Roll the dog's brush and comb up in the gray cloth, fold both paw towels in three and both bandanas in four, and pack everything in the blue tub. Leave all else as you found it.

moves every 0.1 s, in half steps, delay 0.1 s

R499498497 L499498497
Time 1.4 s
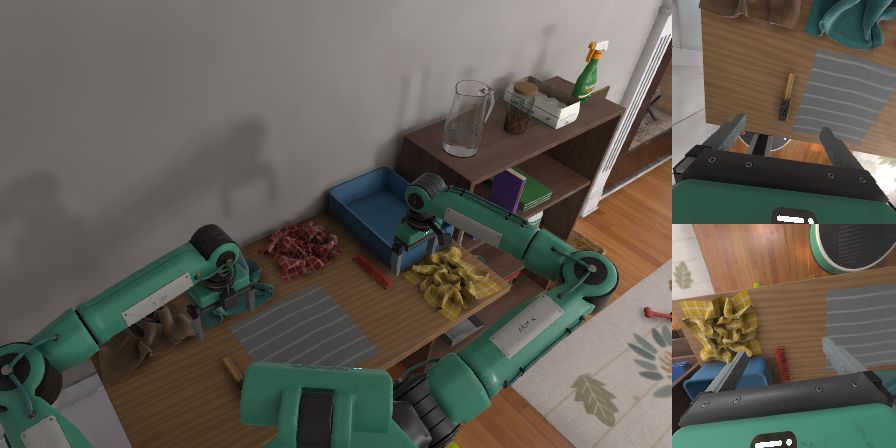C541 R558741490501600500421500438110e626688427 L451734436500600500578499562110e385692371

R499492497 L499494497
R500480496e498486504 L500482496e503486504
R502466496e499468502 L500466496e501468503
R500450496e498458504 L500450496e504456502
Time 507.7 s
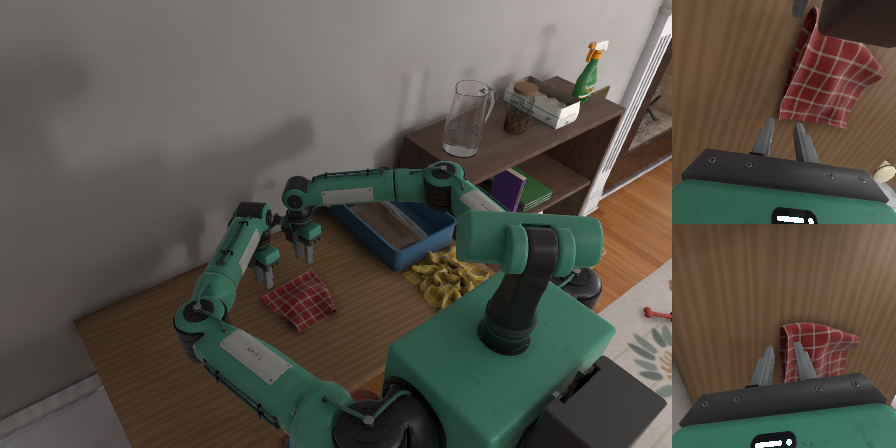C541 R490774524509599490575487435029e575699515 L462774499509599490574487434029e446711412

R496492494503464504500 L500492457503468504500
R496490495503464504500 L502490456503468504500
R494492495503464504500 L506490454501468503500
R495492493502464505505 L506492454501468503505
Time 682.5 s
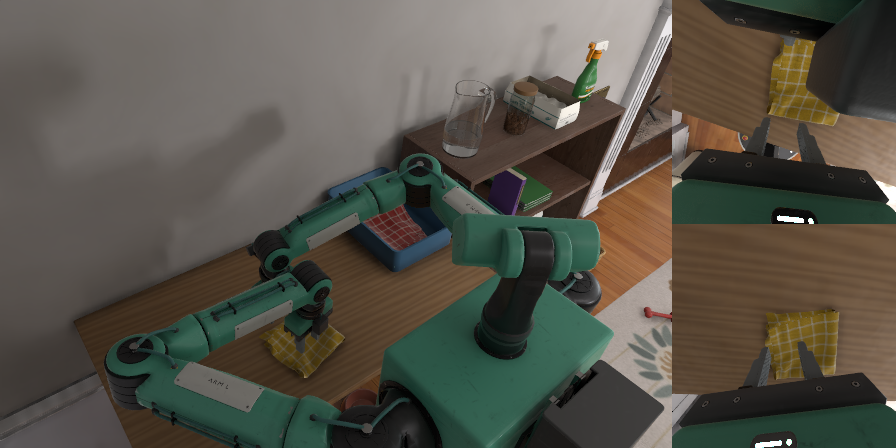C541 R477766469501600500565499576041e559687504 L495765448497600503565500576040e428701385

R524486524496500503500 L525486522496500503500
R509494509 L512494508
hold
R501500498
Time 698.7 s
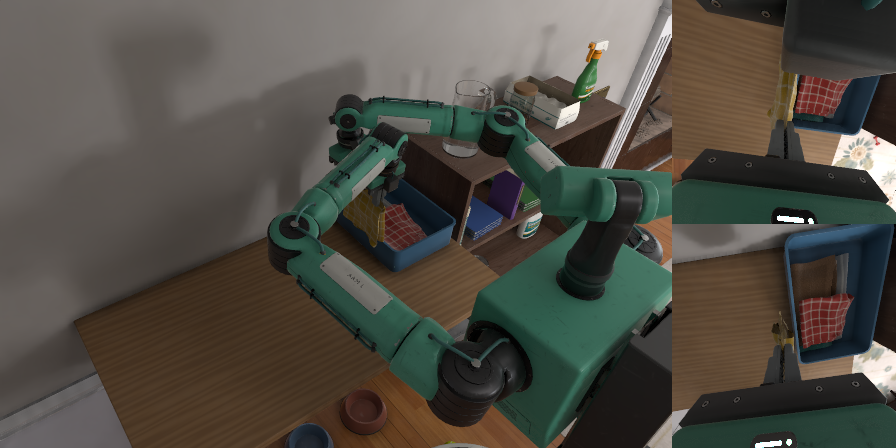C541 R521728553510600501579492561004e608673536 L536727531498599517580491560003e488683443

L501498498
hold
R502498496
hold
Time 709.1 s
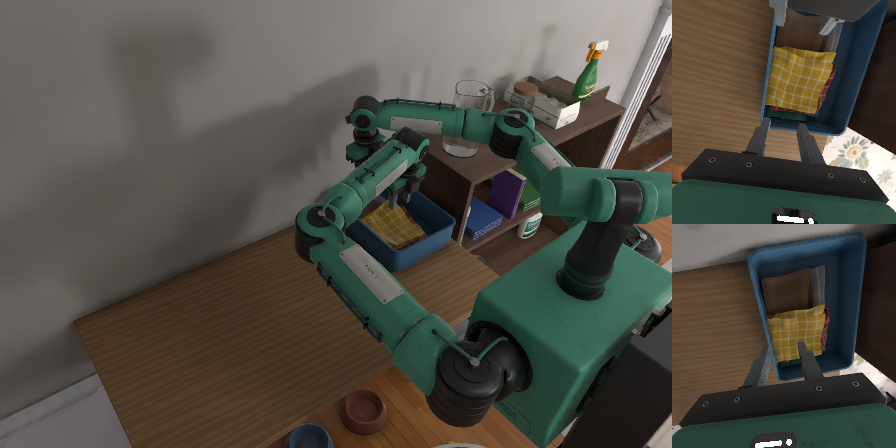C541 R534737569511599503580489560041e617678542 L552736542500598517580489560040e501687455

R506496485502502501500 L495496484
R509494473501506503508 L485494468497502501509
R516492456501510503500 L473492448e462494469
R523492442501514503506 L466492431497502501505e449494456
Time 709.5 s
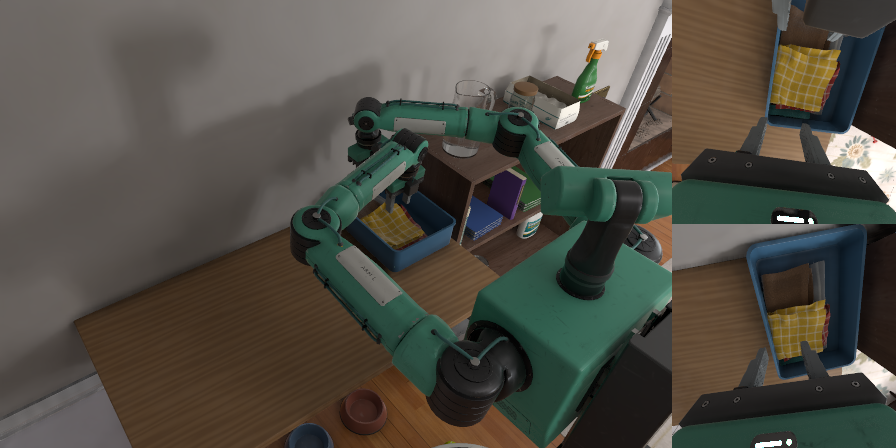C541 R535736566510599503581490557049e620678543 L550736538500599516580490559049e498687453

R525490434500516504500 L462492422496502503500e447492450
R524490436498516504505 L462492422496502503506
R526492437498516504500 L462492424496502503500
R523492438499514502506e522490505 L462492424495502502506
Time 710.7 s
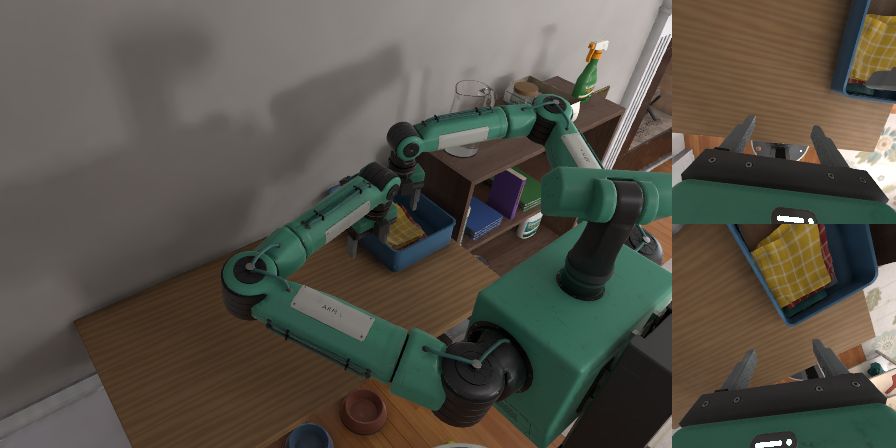C541 R550732529503600501596497529083e639671548 L528732493496599510583497556083e470684416

R523492438501514503500e508486497 L462492424496502503500e473496430
R524492440500514504500e506484496 L465492428496502503500e478494430
R519494454499510502500 L475492444
R513496471499506502500 L485496463497500501500
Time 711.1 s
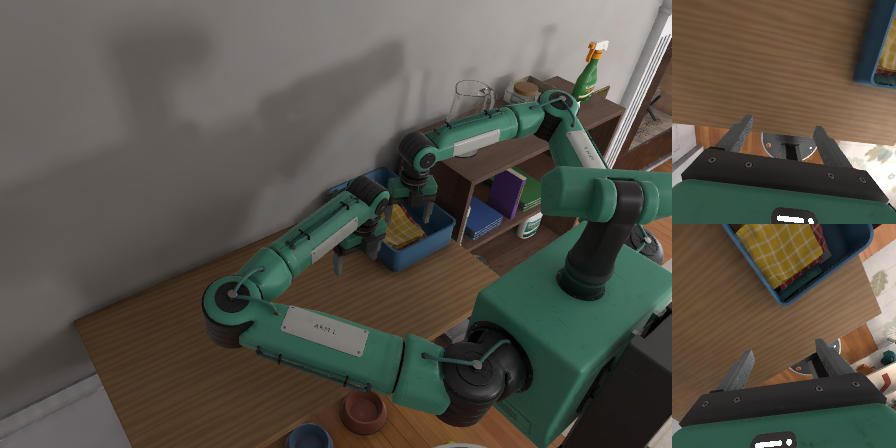C541 R556730514500600501599500517091e641668548 L519730475495600508584500555090e465683401

R506498488 L493498483
R504498497498502499500
hold
R503498499500500500500
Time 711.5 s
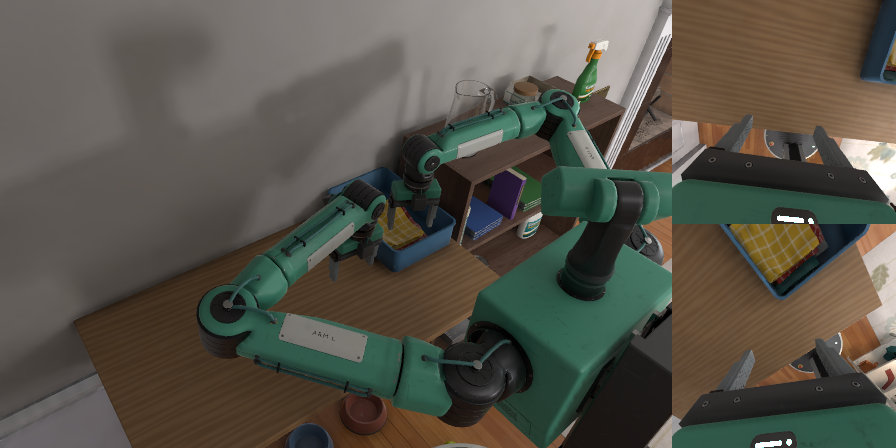C541 R557730512500600500599500514091e642667548 L518730472495600507584501555090e464683396

hold
hold
hold
R501498498
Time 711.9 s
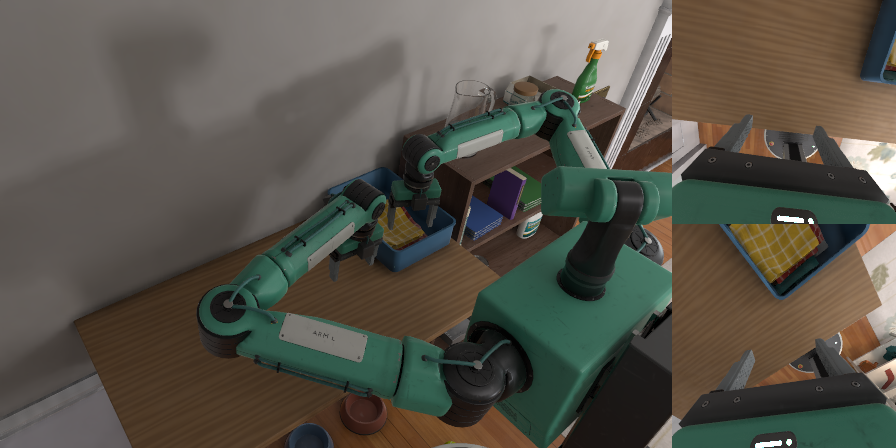C541 R557730512500600500599500515091e642667548 L518730472495600507584501555090e464683396

hold
hold
hold
hold
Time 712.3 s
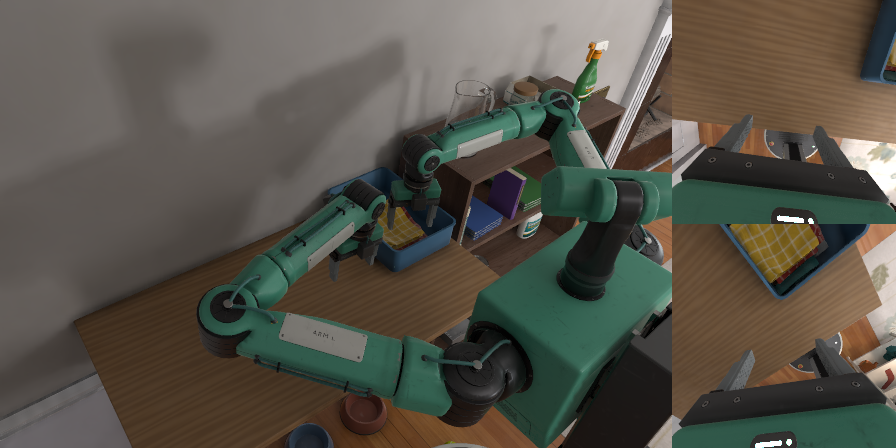C541 R556730512500600500599500515091e642667548 L518730472495600507584501555090e464683396

hold
hold
hold
hold
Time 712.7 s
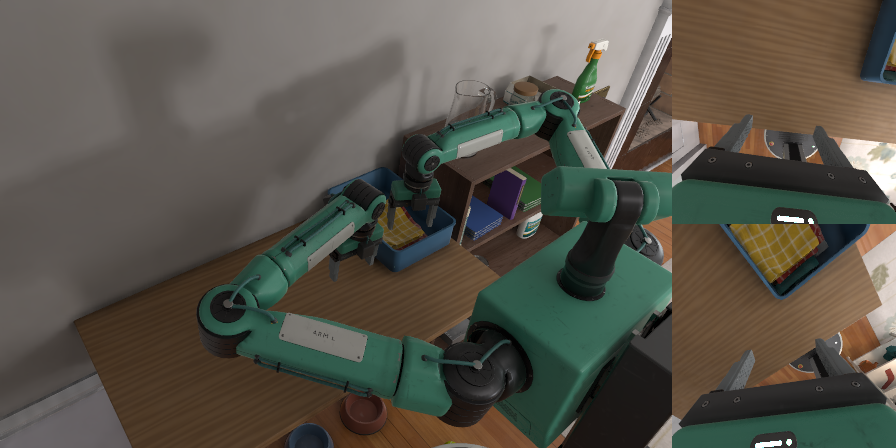C541 R557730512500600500599500515091e642667548 L518730472495600507584501555090e464683396

done
